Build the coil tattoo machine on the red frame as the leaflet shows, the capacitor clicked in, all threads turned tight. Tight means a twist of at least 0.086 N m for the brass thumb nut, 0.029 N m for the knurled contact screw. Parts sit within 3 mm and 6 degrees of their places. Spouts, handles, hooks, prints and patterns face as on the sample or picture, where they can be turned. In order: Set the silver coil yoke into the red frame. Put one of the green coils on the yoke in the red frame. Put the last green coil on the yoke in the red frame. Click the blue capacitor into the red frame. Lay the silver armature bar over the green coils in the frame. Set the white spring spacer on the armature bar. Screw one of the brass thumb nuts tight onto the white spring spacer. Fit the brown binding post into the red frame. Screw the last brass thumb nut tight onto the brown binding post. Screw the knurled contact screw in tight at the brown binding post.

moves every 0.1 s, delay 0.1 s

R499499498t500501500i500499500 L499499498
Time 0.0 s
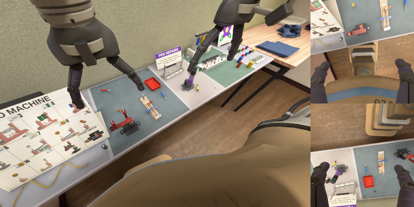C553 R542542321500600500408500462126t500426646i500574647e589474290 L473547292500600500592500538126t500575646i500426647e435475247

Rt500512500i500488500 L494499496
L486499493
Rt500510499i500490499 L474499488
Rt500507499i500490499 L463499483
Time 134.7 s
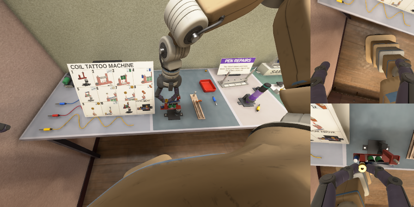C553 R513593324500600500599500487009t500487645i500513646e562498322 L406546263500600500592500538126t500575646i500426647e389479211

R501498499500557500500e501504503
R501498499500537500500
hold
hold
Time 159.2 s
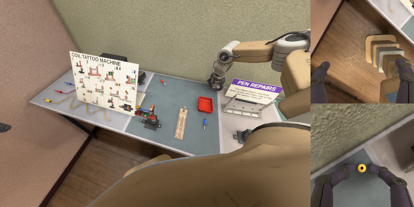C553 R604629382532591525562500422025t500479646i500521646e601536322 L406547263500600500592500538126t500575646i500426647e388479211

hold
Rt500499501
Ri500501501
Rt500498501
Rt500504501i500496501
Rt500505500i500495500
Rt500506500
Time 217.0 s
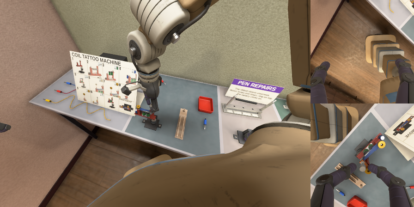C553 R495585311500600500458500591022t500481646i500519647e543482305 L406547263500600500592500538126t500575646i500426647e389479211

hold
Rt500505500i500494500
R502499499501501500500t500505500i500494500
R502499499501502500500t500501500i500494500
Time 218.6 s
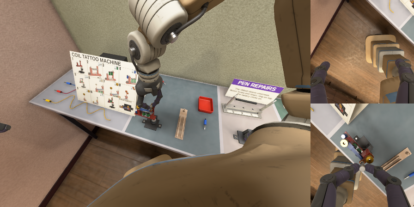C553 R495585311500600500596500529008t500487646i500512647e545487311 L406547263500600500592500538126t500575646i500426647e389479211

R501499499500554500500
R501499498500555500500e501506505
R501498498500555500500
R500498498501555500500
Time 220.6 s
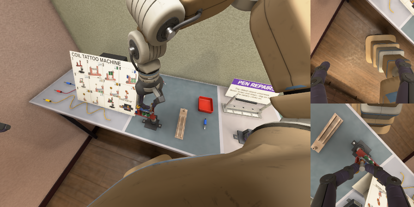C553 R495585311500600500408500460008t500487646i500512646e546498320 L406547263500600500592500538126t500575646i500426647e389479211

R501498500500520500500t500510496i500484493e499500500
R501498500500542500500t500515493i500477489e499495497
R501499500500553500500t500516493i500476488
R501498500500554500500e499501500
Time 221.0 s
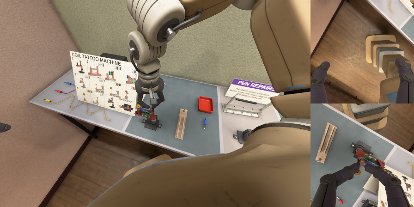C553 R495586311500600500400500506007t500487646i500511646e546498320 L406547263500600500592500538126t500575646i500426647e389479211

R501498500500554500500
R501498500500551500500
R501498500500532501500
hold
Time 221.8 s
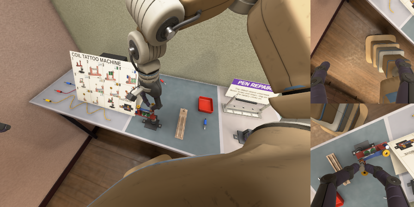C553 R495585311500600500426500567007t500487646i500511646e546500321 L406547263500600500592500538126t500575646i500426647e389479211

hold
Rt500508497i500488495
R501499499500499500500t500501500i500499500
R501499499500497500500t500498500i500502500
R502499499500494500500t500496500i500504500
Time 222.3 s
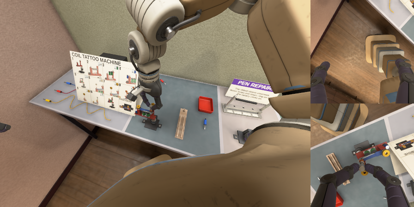C553 R495585311500600500425500566009t500486646i500512647e546500321 L406547263500600500592500538126t500575646i500426647e389479211

R502499499500482500500t500494499i500506499e500496498
R501499499500462500500t500495500i500506500
R501499499500448500500t500498500i500504500
R501499499500443500500e501493496
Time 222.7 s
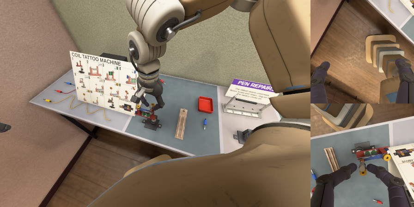C553 R495586311500600500406500534021t500480646i500518646e546498320 L406547263500600500592500538126t500575646i500426647e389479211

R501498500500441500500
R501498500500440500500
R502499499500441500500e500493495
R502499499500441500500
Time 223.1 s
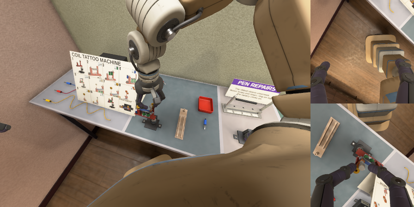C553 R495585311500600500411500454022t500480646i500519646e546495318 L406547263500600500592500538126t500575646i500426647e389479211

R502499499500440500500
R501499499500440500500e499493495
R501499499500441500500
R501499499500440500500
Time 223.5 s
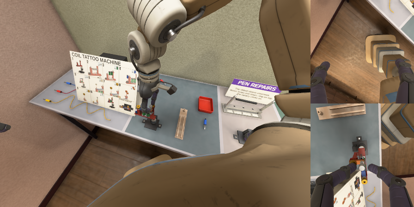C553 R495585311500600500475500403022t500480646i500519646e546492315 L406547263500600500592500538126t500575646i500426647e389479211

R501499499500440500500e498493494
R502499500500441500500
R502498500500440500500
R501499499500440500500e498493493
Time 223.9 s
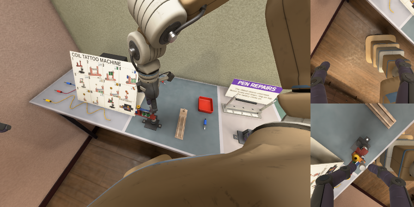C553 R495586311500600500556500417022t500480646i500519646e545489313 L406547263500600500592500538126t500575646i500426647e389479211

R501499499500441500500
R501499499500441500500
R502498500500440501500
R502499499500442501500e498493492
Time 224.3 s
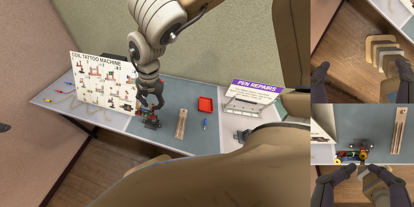C553 R495585311500600500599500487022t500480646i500519646e545486310 L406547263500600500592500538126t500575646i500426647e389479211

R502499499500442500500
R501499499500442500500
R500498500500441500500
R501499500500441500500
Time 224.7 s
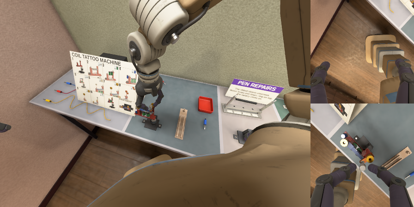C553 R495585311500600500577500564022t500480646i500519646e543484307 L406547263500600500592500538126t500575646i500426647e389479211

R502499499500442500500e496494491
R502499499500441500500
R501498499500441501500
R501499499500441500500
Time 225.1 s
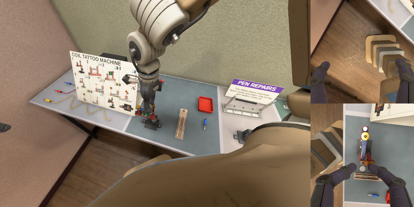C553 R495585311500600500504500600022t500480646i500519646e542481303 L406547263500600500592500538126t500575646i500426647e389479211

R502499500500453500500e496496493
R501499500500475500500
hold
hold
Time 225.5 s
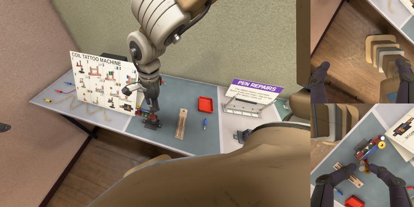C553 R495585311500600500453500588022t500480646i500519646e541480301 L406547263500600500592500538126t500575646i500426647e389479211

R502499499
Rt500505500i500495500
hold
Rt500505500i500495500
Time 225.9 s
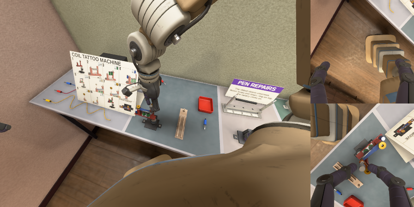C553 R495585311500600500453500588015t500484646i500516647e541480301 L406547263500600500592500538126t500575646i500426647e389479211

R502499499500501500500t500505500i500495500
R502499499500503500500t500505500i500495500
R501499500500504500500t500501500i500499500
R501499500500516500500t500506497i500490496
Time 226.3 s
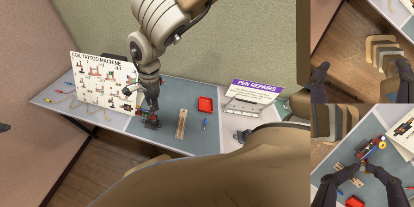C553 R495585311500600500456500590010t500487647i500514647e541480301 L406547263500600500592500538126t500575646i500426647e389479211

R501499500500537500500t500512494i500481491
R502499499500552501500t500516492i500477488
R502499499500558501500e504505508
R502499499500558500500t500516493i500477489
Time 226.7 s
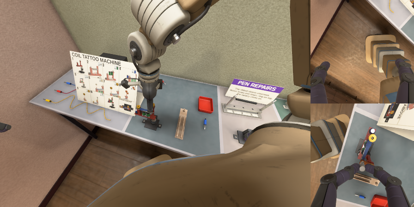C553 R495586311500600500518500598007t500488645i500512646e543482304 L406547263500600500592500538126t500575646i500426647e389479211

R501498499500560500500
R501498499500547500500
R502499499500524500500
hold
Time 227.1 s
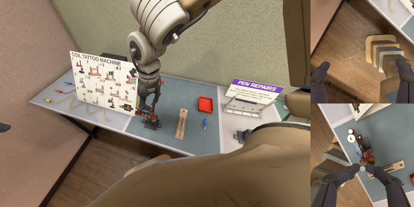C553 R495586311500600500573500569007t500488646i500512646e544484307 L406547263500600500592500538126t500575646i500426647e389479211

hold
R502498499500523500500
R502498499500546500500e501504505
R502499499500559500500
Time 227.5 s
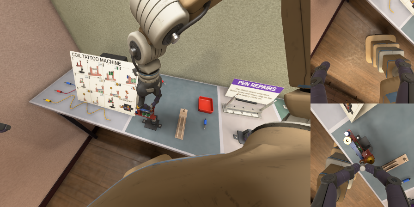C553 R495585311500600500590500543007t500488646i500512646e544485308 L406547263500600500592500538126t500575646i500426647e389479211

R501499499500559500500
R501499499500559500500
R501499499500557500500e501506506
R502499501500537500500
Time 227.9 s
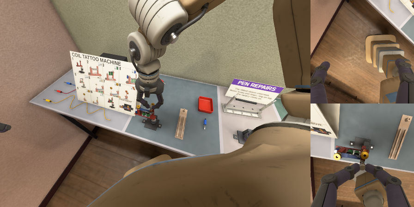C553 R495586310500600500593500464006t500489646i500511646e545487311 L406547263500600500592500538126t500575646i500426647e389479211

R502499502501515500500
hold
R503498502
Rt500512495i500483492
Rt500504499i500494498
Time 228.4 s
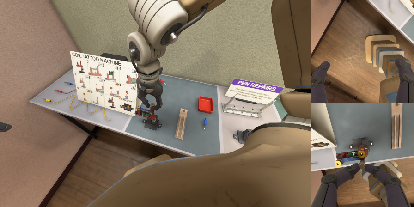C553 R495585310500600500588500452006t500488646i500511646e545488312 L406547264500600500592500538126t500575646i500426647e389479212

Rt500499500i500501500
Rt500497500i500503500
Rt500496499i500504499
Rt500494499i500506499
Ri500505500
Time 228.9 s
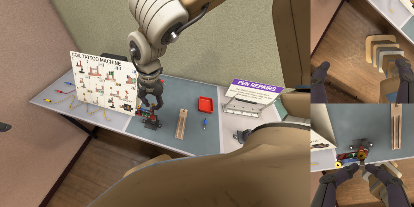C553 R495585311500600500588500452014t500484646i500515646e545487311 L406547263500600500592500538126t500575646i500426647e389479211

R501499499
hold
Rt500500501
hold
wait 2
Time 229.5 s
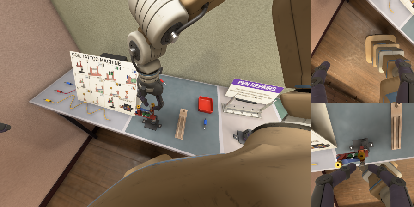C553 R495585311500600500588500452022t500480646i500519646e545487311 L406547263500600500592500538126t500575646i500426647e389479211

hold
hold
R502499499
hold
hold
R502499500
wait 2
R502490499t500488500i500512501
R501479499t500486500i500514501
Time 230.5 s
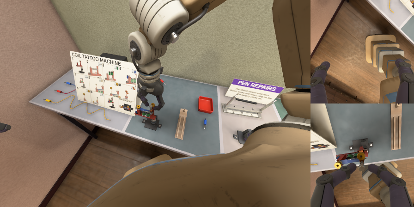C553 R496585311500600500588500452023t500480646i500519646e546487311 L406547263500600500592500538126t500575646i500426647e389479211

R501466499i500512500
R501459499
R502463499
R501474499
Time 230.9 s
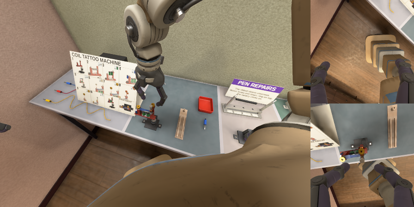C553 R496572311500600501588500452050t500466646i500533647e550480306 L406547263500600500592500538126t500575646i500426647e389479211

R501486499
hold
hold
hold
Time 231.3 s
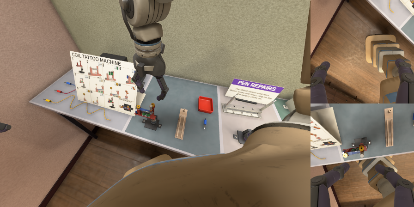C553 R495567311500600500588500452050t500466646i500533647e551479304 L406547263500600500592500538126t500575646i500426647e389479211

hold
hold
hold
hold
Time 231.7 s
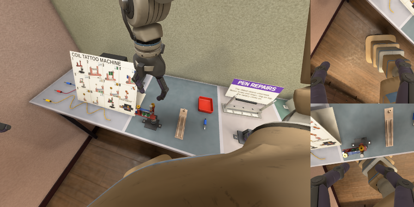C553 R495567311500600500588500452050t500466646i500533647e550479304 L406547263500600500592500538126t500575646i500426647e389479211

hold
hold
hold
hold
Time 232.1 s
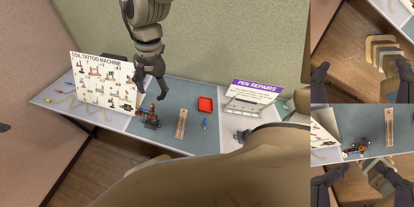C553 R495567311500600500588500452050t500466646i500533647e550479304 L406547263500600500592500538126t500575646i500426647e389479211

done
